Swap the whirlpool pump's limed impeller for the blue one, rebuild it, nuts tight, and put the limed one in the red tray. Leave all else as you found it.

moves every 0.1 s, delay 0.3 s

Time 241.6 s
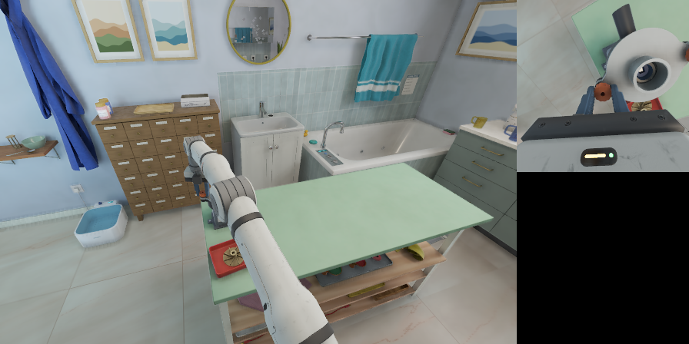C533 R443650435500600500599500484029e486585352

R500500499499556499500
R500500499499555499500
R500500499499555499500
R500500499499555499500
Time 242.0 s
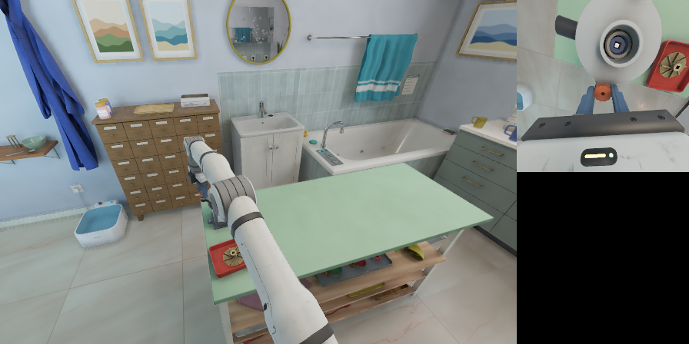C533 R443650435500600500545500411029e486585353

R500500499499555499500
R500500499499556500500
R500500499499543500500
R500499499499521500500
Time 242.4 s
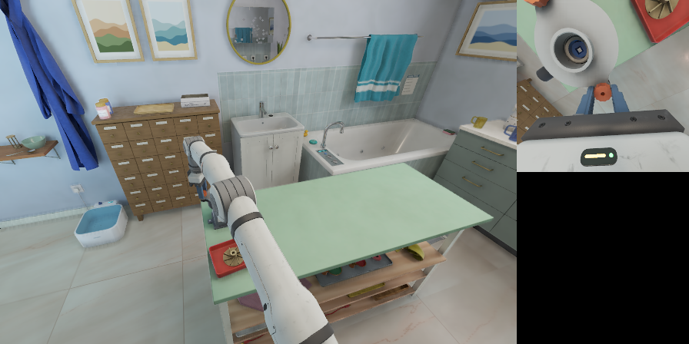C533 R443650435501600500465500406029e486585353

hold
hold
R500499499499499500513
hold
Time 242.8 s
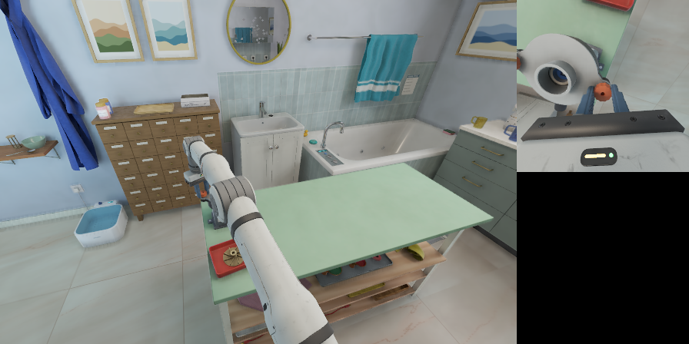C533 R443650435501600500424501435029e486585352

hold
hold
R501500500500497500500
R500500500500477500500
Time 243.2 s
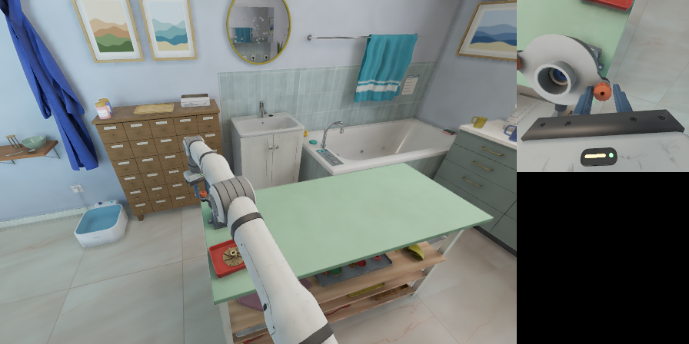C533 R443650435501600500424501435040e486585353

R500500500500456500500
R500500500500447500500
R500499500500445500500
R500499499499445500500
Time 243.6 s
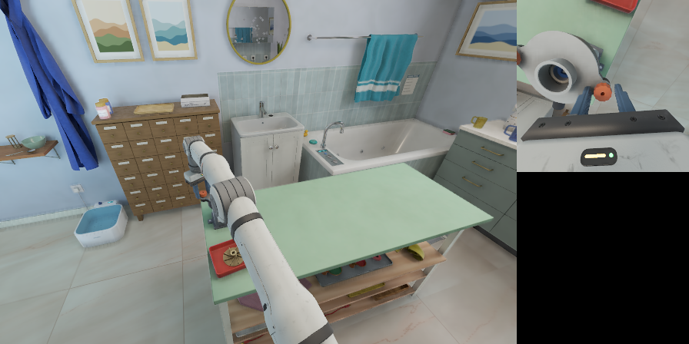C533 R443650435501600500435500424042e486586353

R500500499499445500500
R500500500500445501500
R501499500500444501500
R501499500500444500500
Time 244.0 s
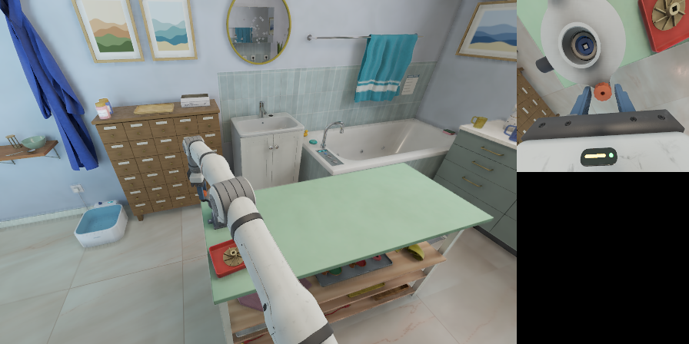C533 R443650435501600500510499401042e485586353

R500500500499445500500
R499500499499445500500
R500500499500445500500
R500499500500445500500
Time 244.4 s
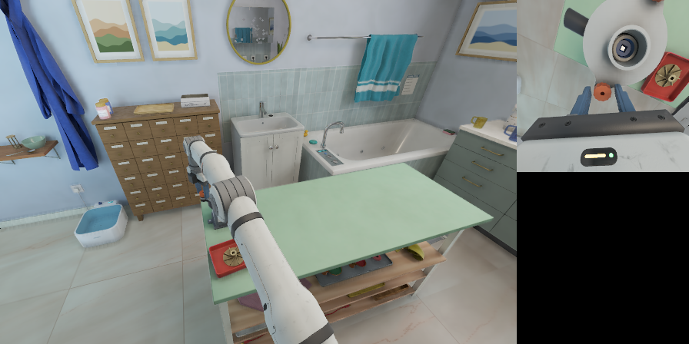C533 R443650435501600500587499450042e486586353

R500500500500445500500
R500501500500445500500
R501499499500445500500
R500499499500444500500
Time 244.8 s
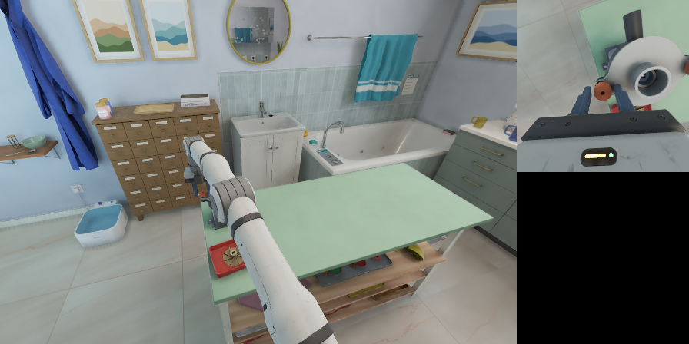C533 R443650435501600499595499531042e485586353

R500500500499444500500
R500500500499445500500
R500500500500445500500
R500499500500445501500
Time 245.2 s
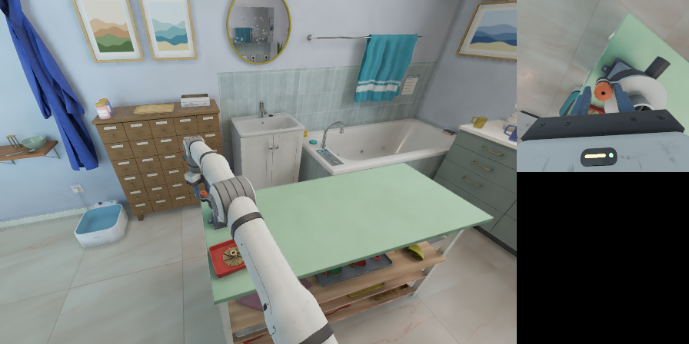C533 R443650435501600500541500591042e485586353

R500499500500445500500
R501500500500445500500
R500500499500445500500
R500499500500445500500
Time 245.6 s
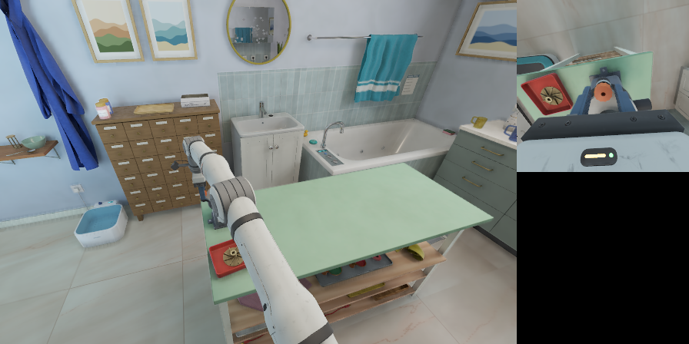C533 R443650435501600499470501595042e486586353

R500499500499445500500
R500500500499445500500
R500500500500448501500
R500499500500467501500
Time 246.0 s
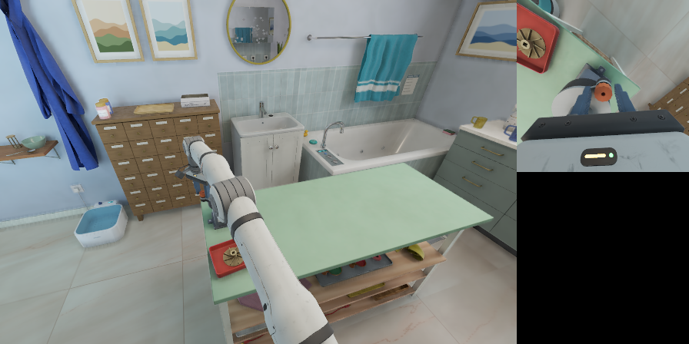C533 R443650435501600500409501542042e485585353

hold
hold
hold
R500500499500500500492
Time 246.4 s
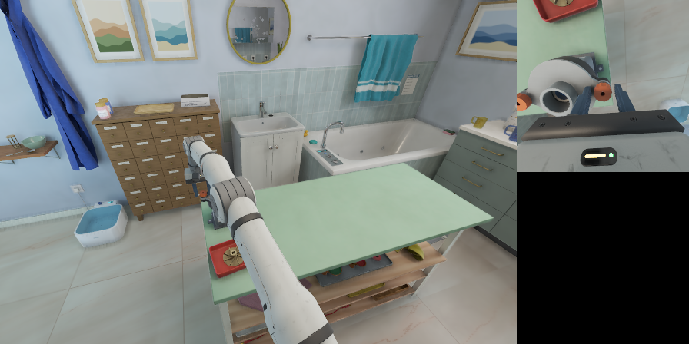C533 R443650435501600499404501474042e486586353

hold
hold
R500499500500500500492
hold
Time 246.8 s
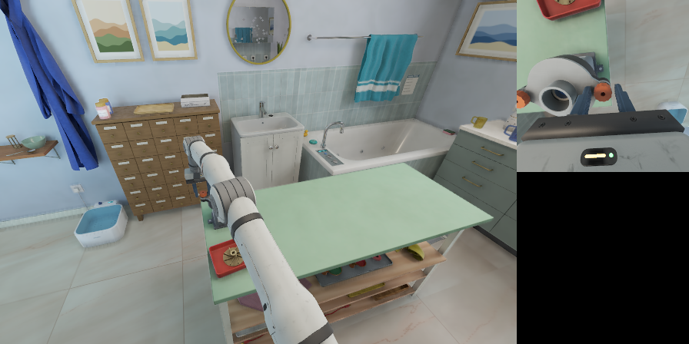C533 R443650435501600499404501472038e486586353

R500499500500500500492
hold
R500499500500500500492
R500499500500504500500
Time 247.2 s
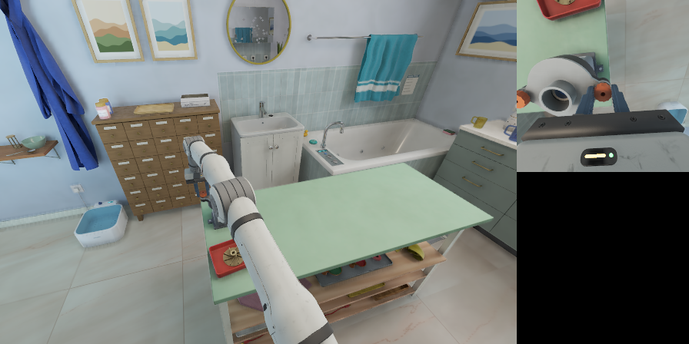C533 R443650435501600499404501472029e486586353

R500499500500523500500
R500499500501544500500
R500499500501554499500
R500499500501555499500
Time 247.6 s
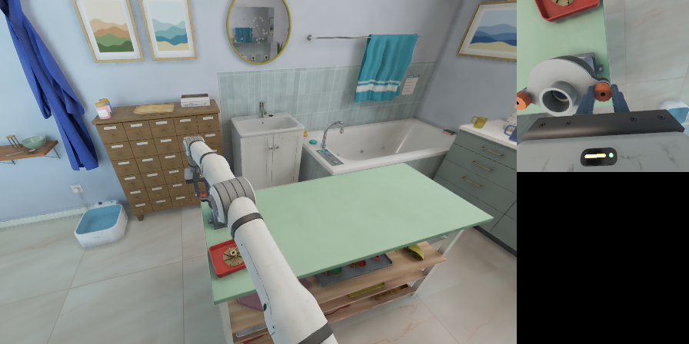C533 R443650435501600499402501479029e486586353

R500499500501555499500
R500499500501555499500
R501499500500555499500
R501499500500555499500
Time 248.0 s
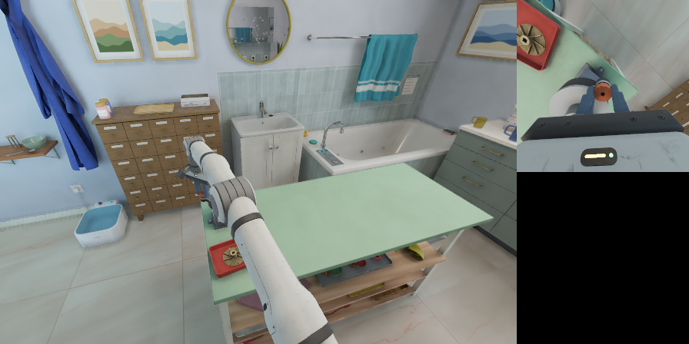C533 R443650435500600499417501555029e486586353

R501499500500556499500
R501499500500556499500
R501499499500555498500
R501499499500555498500
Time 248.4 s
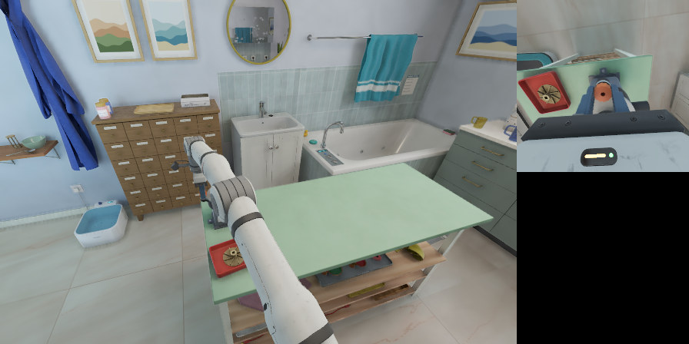C533 R443650435500600500485500599029e486585353

R501499499500555499500
R501499499500555499500
R501499499500556499500
R501499499500556499500
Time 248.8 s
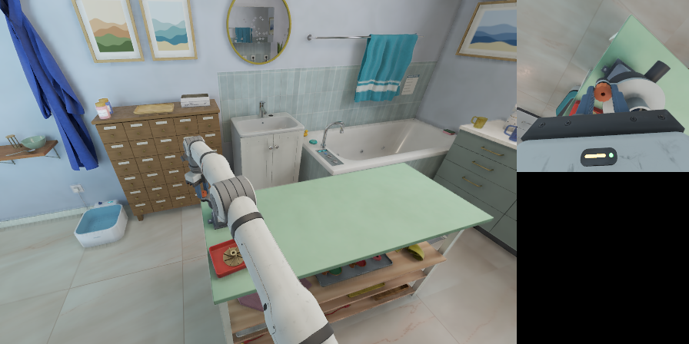C533 R443650435500600500563500578029e486585352

R500499499500557499500
R500500499500557499500
R500500499500557500500
R500500499501558500500
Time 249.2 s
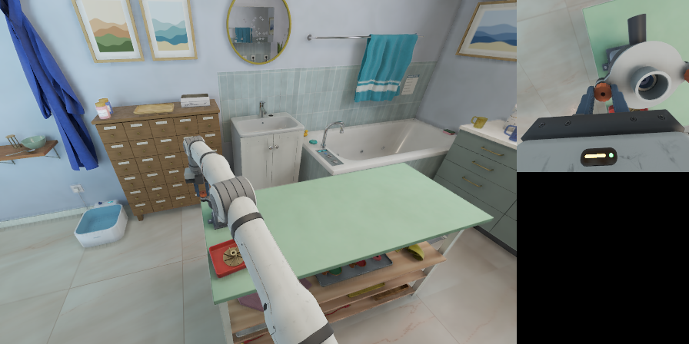C533 R443650435501600499600499496029e486586353

R500500499501558500500
R500500500500558500500
R501500500500559500500
R501500500500560500500
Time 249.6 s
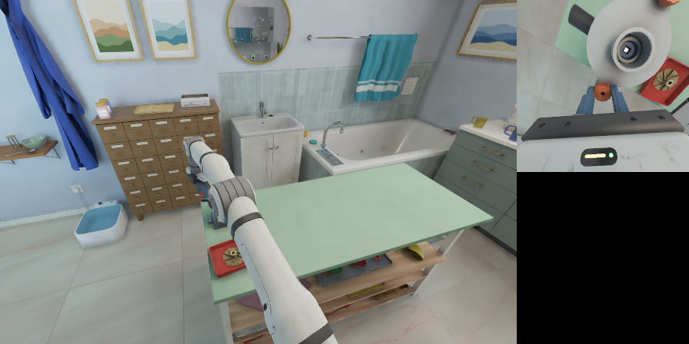C533 R443650435501600500565499424029e486585352

R500500499500559499500
R500500499500559499500
R501500499500559500500
R501500499500555500500
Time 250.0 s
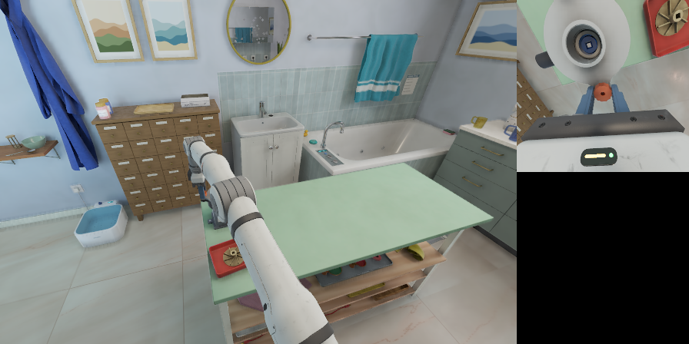C533 R443650435501600500488500401030e486586353

R500500499500536500500
hold
R500500500500505500500
hold
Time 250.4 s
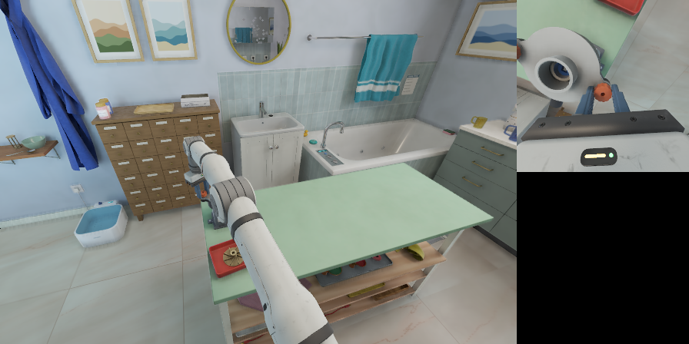C533 R443650435501600499429500429030e486586353

hold
R500500500500502500513
hold
hold
hold
